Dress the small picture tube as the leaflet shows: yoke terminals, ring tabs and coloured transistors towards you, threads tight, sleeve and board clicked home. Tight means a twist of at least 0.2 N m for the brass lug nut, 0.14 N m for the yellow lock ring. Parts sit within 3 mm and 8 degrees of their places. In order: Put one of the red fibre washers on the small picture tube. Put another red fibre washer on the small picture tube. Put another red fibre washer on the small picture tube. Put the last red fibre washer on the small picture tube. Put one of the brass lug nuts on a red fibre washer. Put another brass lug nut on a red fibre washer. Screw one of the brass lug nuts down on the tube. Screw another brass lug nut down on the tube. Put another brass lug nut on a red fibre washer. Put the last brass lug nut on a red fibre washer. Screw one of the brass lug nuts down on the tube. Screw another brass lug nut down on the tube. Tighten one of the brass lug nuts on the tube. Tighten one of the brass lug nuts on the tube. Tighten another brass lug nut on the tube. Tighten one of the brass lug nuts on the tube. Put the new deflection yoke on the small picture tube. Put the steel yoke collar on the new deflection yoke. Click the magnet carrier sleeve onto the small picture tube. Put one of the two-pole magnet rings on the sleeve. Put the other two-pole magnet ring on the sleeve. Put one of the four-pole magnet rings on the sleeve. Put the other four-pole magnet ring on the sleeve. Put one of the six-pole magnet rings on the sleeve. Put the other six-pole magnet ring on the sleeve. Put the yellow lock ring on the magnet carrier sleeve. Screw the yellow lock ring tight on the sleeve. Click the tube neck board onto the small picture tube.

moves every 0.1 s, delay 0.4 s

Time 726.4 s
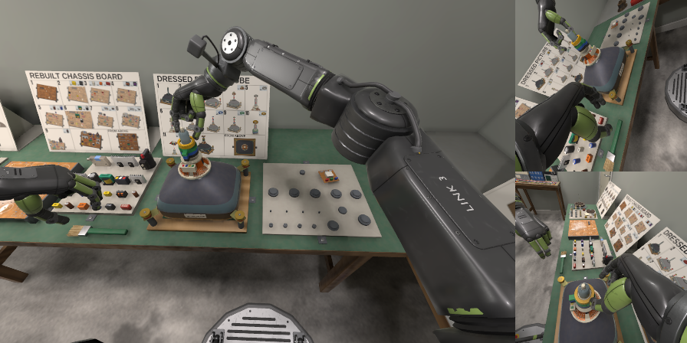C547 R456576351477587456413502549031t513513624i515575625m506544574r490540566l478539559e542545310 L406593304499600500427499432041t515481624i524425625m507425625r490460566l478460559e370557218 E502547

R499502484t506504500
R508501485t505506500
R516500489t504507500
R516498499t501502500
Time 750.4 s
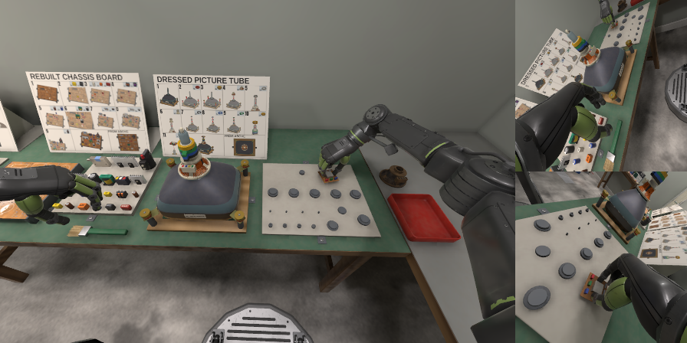C547 R563629363500600500402500481013t515525625i515562626m507543574r490540566l479539560e597569300 L406594304499600500427499432041t515481624i524425625m507425625r490460566l478460559e369557218 E502547

R498470499t501520494i503480493m500500497r500500497l501500497
R494463498m500500497r500500497
R484458497500501500500m500500497r500500497l500500498
R473457495500502500500e502480500
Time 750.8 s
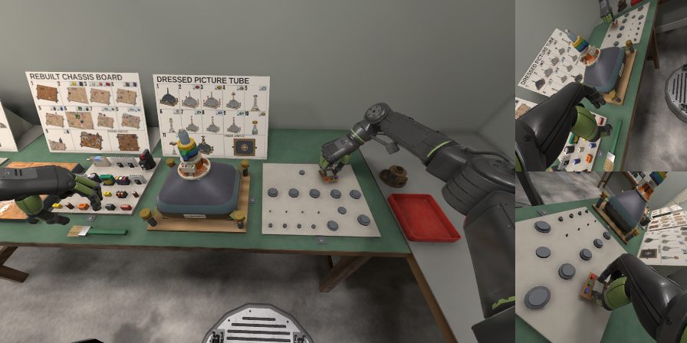C547 R563627363500600500402500481010t515528624i515561625m507543572r490540564l479539557e598568299 L406594304499600500427499432041t515481624i524425625m507425625r490460566l478460559e369557218 E502547

R463461494500503500500m500500497r500501497l500500498e498481503
R456467493499504500500e494484505
R454470492499504500500m500500497l500501498e491486505
R454470493500503500500e488485506
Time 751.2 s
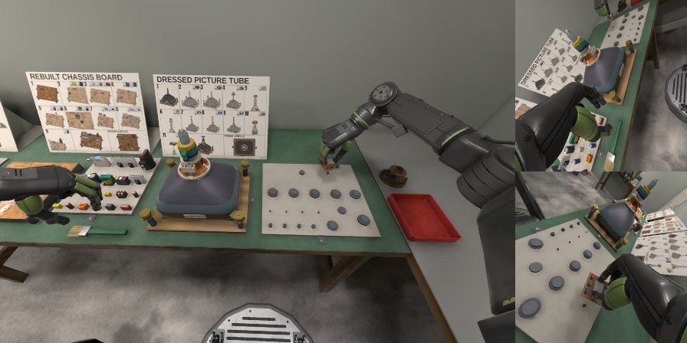C547 R558611362500600501402500482010t515528624i515561625m507544568r490540560l479540554e600563299 L406594304499600500427499432041t515481624i524425625m507425625r490460566l478460559e369557218 E502547

R454471493500503501500t502520494m500501498r499501499e484485509
R454470492500503501500
R454469492500504500500m500501498l500501499
R454470493500504500500r500501499
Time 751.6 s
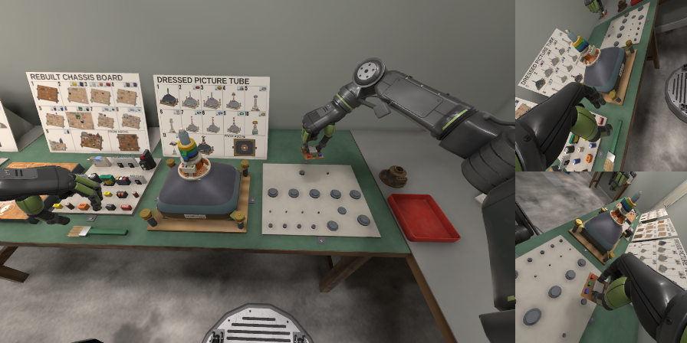C547 R539597360500600500401501487010t515528624i515561625m507544565r491540558l479540552e598555301 L406594304499600500427499432041t515481624i524425625m507425625r490460566l478460559e369557218 E502547

R454470493501503501500e474481508
R454470492500503501500e471479507
R454470492500504500500e468480506
R454470493500504500500e465480505
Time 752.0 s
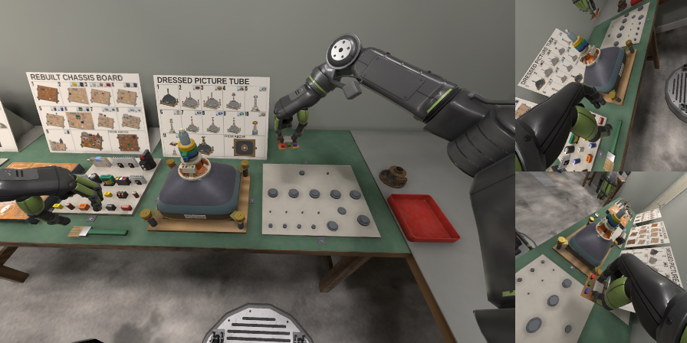C547 R519585357501600500400501492010t515528624i515561625m507545563r490541557l478541551e590549305 L406594304499600500427499432041t515481624i524425625m507425625r490460566l478460559e369557218 E502547

R454471493500504501500e464481503
R453473492500504501500e462482501
R452477491501503500500
R450481492501502500500
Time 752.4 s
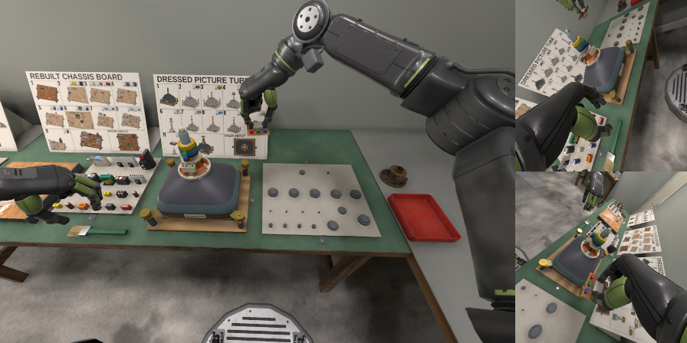C547 R498572354501600500400501498010t515528624i515561625m507545562r490542556l478542551e577539308 L406593304499600500427499432041t515481624i524425625m507425625r490460566l478460559e369557218 E502547

R451486492
R454491493
R463496494
R471499495
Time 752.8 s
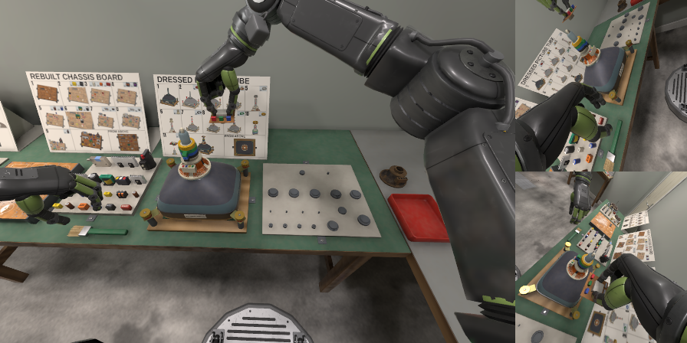C547 R477561352501600500400501503010t515528624i515561625m507545562r490542556l478542551e560532309 L406594304499600500427499432041t515481624i524425625m507425625r490460566l478460559e369557218 E502547

R480499496
R488499497
R494499498
R497499498
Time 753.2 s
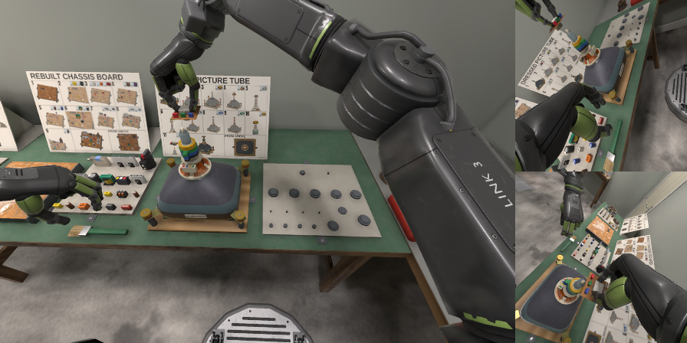C547 R458558349501600500400501503010t515528624i515561625m507545562r490542556l478542551e540530306 L406594304499600500427499432041t515481624i524425625m507425625r490460566l478460559e370557218 E502547

R499499499
hold
hold
hold
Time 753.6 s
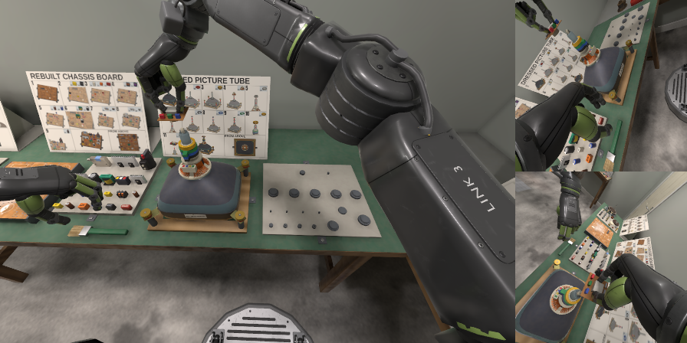C547 R453558348500600500400500503010t515528624i515561625m507545562r490542556l478542551e533530305 L407594304499600500427499432041t515481624i524425625m507425625r490460566l478460559e370557218 E502547

hold
R507500493498501500500e511496502
R512501488497502500500e522495505
R513502488497502500500
R510503489497501501500
R505503493
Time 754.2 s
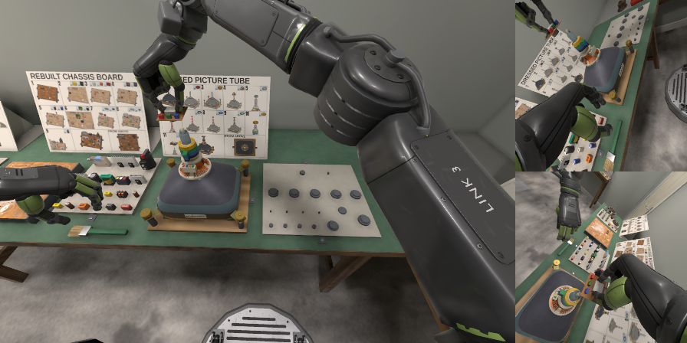C547 R453559348500600500400500503010t515528624i515561625m507545562r490542556l478542551e534530305 L406594304499600500427499432041t515481624i524425625m507425625r490460566l478460559e370557218 E502547

R502502497
R501501498
hold
hold
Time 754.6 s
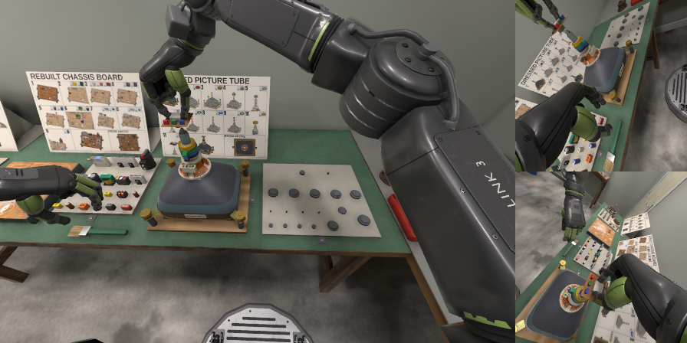C547 R457560344500600496400500506010t515528624i515561625m507545562r490542556l478542551e541529307 L406594304499600500427499432041t515481624i524425625m507425625r490460566l478460559e369557218 E502547

hold
R502499500
hold
R502500499
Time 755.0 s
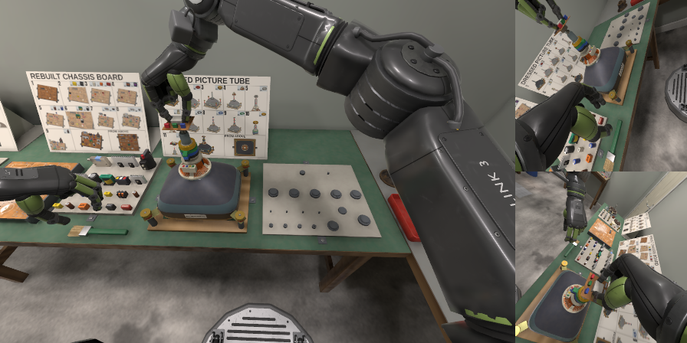C547 R457561343500600496400500506010t515528624i515561625m507545562r490542556l478542551e543530307 L406594304499600500427499432041t515481624i524425625m507425625r490460566l478460559e370557218 E502547

R502502499
R502504499
R501504499
R501503499
R501503499
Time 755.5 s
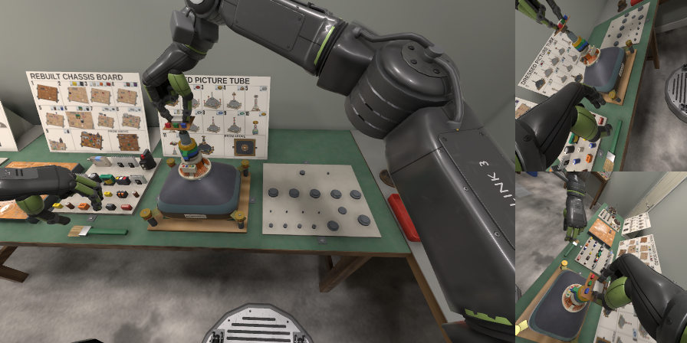C547 R457561343499600496400500506010t515528624i515561625m507545562r490542556l478542551e543530307 L406594304499600500427499432041t515481624i524425625m507425625r490460566l478460559e370557218 E502547

R501504499
R501504499
R501499499
hold
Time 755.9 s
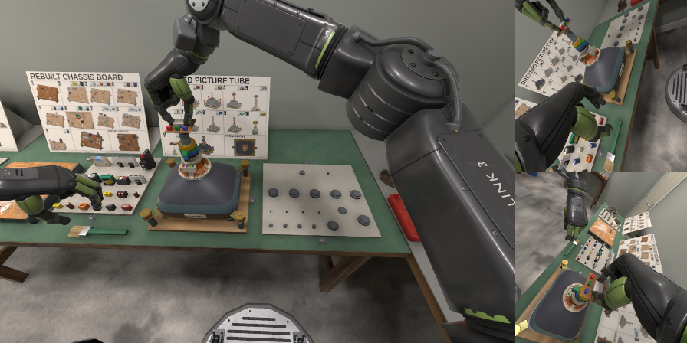C547 R457563343500600496400500506010t515528624i515561625m507545562r490542556l478542551e544531308 L406594304499600500427499432041t515481624i524425625m507425625r490460566l478460559e370557218 E502547

hold
hold
hold
R501499500
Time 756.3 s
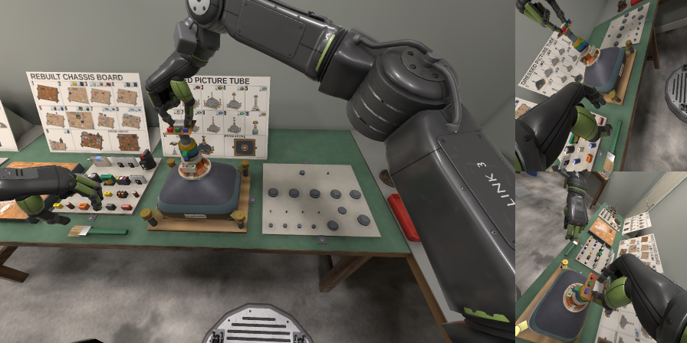C547 R457564343499600496400500506010t515528624i515561625m507545562r490542556l478542551e544532308 L406594304499600500427499432041t515481624i524425625m507425625r490460566l478460559e369557218 E502547

hold
R501501500
R501503500
R501505500500501499500
R501507500
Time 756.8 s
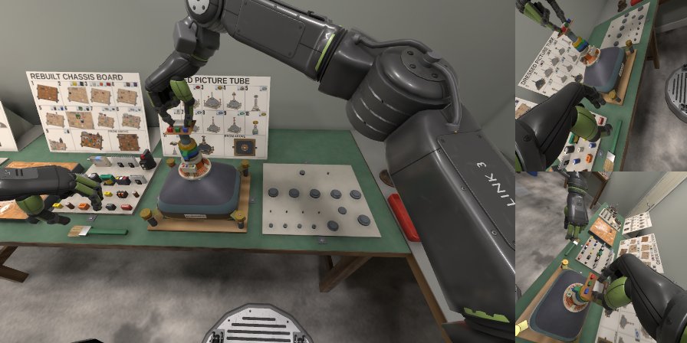C547 R457564343499600496400500506010t515528624i515561625m507545562r490542556l478542551e544532308 L406594304499600500427499432041t515481624i524425625m507425625r490460566l478460559e370557218 E502547

R501509500
R501511500
hold
R501500501500500500500
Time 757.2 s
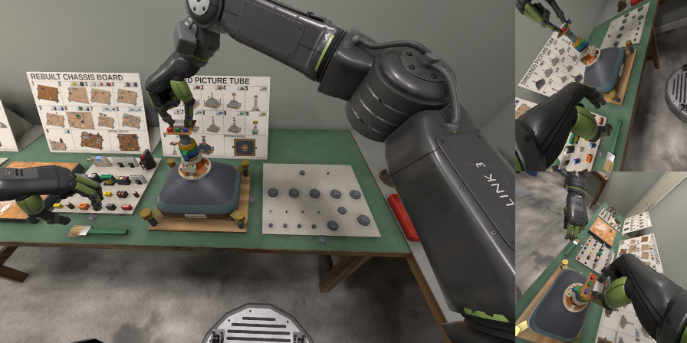C547 R457564343499600496400500506010t515528624i515561625m507545562r490542556l478542551e544532308 L406594304499600500427499432041t515481624i524425625m507425625r490460566l478460559e369557218 E502547

hold
R501500500500500500500
R501500500
hold
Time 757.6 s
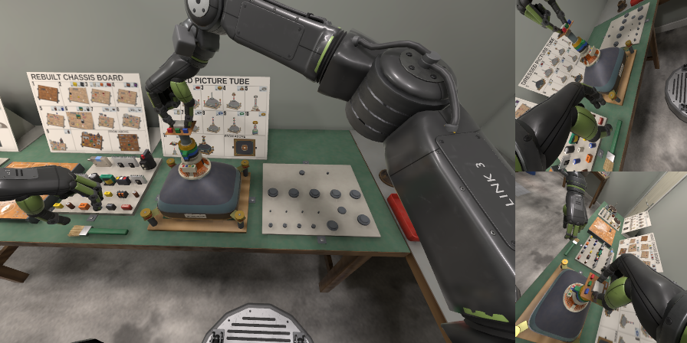C547 R457564343499600496400500507010t515528624i515561625m507545562r490542556l478542551e544532308 L406594304499600500427499432041t515481624i524425625m507425625r490460566l478460559e369557219 E502547

hold
Rt501518495i503484494r500501500
R501500500t500508498i501493498
Rt500499500i500501500r500499500
Rt500497500i499503500r500499500
Rt500496500i499505500
Rt500494500i500509500m500499504r500500503l500499503
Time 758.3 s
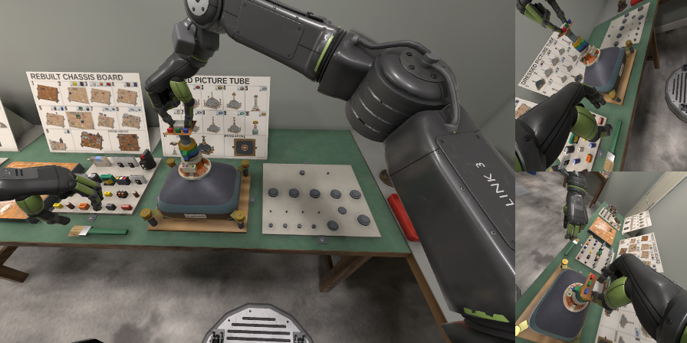C547 R457564343500600496400500506011t515527624i516561625m507545562r490543556l478542551e544532308 L406594304499600500427499432041t515481624i524425625m507425625r490460566l478460559e369557218 E502547

Ri500510500r500499503
Rt500495500i500509500m499499508r500499507l501498506
Rt500494500i500509500m499499507
R501493499t500489500i500510500m499500506l500500503
R503485498t500488500i500505500m500500504r500500502l500500502
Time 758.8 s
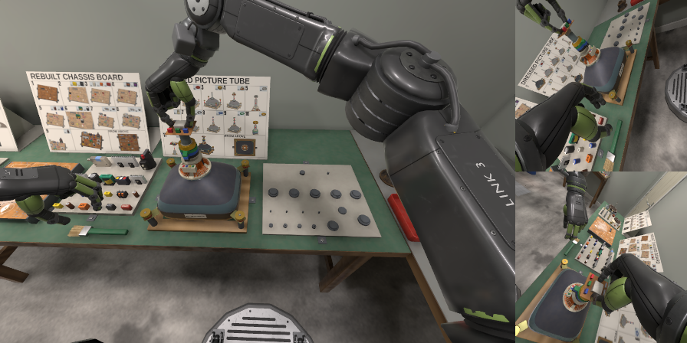C547 R457564343500600496400500506020t515522624i515569625m507544565r490541559l478541553e544532308 L406594304499600500427499432041t515481624i524425625m507425625r490460566l478460559e369557218 E502547

R509478494t500497500i500501500r500500502l500500502
R518476489t500503500i500498500r500500502
R531479483t500505500
R541486477e547489498
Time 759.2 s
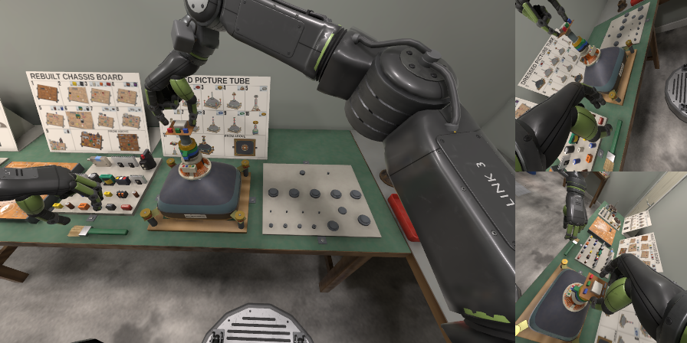C547 R457562343500600496400500507032t515514624i515579625m506543572r490540564l478540557e544532308 L406594304499600500427499432041t515481624i524425625m507425625r490460566l478460559e370557218 E502547

R545491475e550491495
R543492476e546494493
R536493479
R529494483500499499500
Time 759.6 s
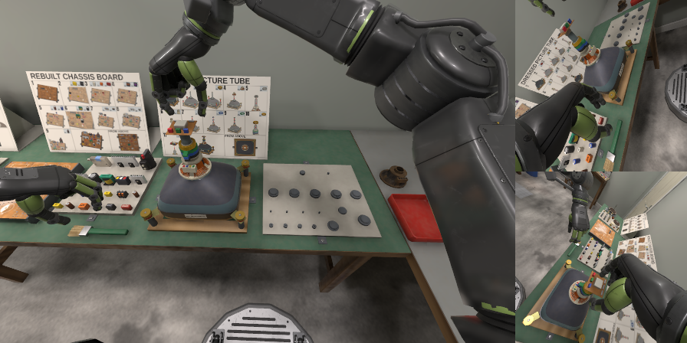C547 R467554338500600496400500507031t515515624i515578625m506543574r490540566l478539559e552527307 L407594304499600500427499432041t515481624i524425625m507425625r490460566l478460559e370557218 E502547

R522497488
R516497492
R510498495
R506498497
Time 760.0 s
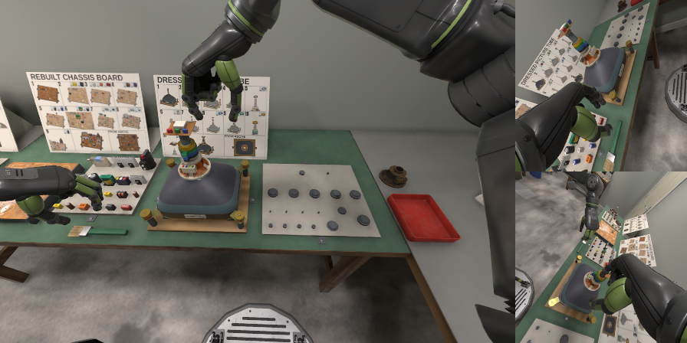C547 R483551328499600496400500507030t515515624i515578625m506543574r490540566l478540559e572525304 L406594304499600500427499432041t515481624i524425625m507425625r490460566l478460559e369557218 E502547

R503499498
hold
hold
hold
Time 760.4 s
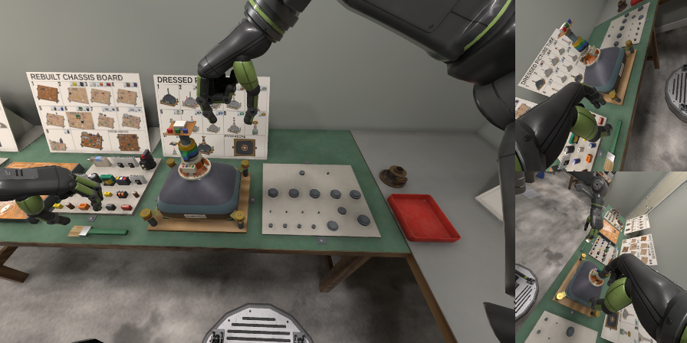C547 R489550325500600496400500506030t515515624i515578625m506543574r490540566l478540559e579525302 L406594304499600500427499432041t515481624i524425625m507425625r490460566l478460559e369557218 E502547

hold
hold
hold
hold
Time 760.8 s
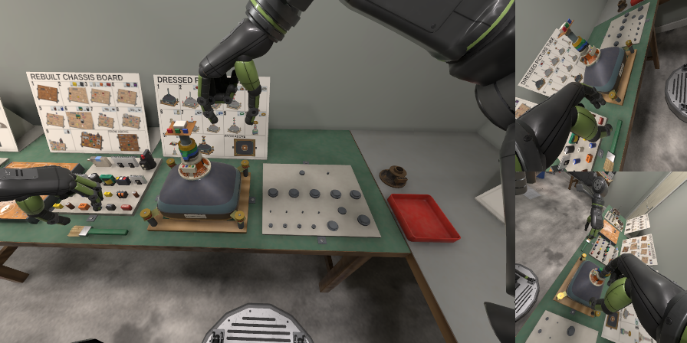C547 R489550325500600496400501506030t515515624i515578625m506543574r490540566l478540559e580525302 L406594304499600500427499432041t515481624i524425625m507425625r490460566l478460559e369557218 E502547

hold
hold
hold
hold
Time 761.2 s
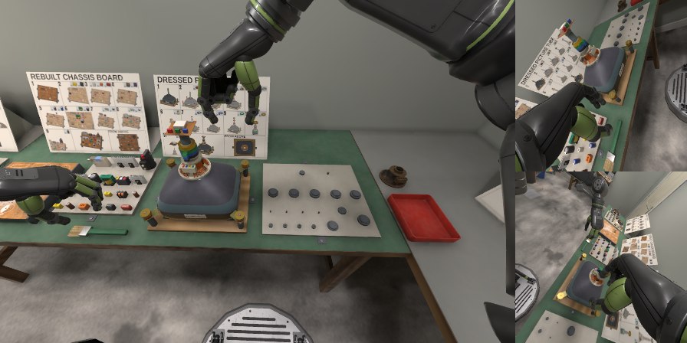C547 R489550325500600496400501506030t515515624i515578625m506543574r490540566l478540559e580525302 L406594304499600500427499432041t515481624i524425625m507425625r490460566l478460559e369557218 E502547

done
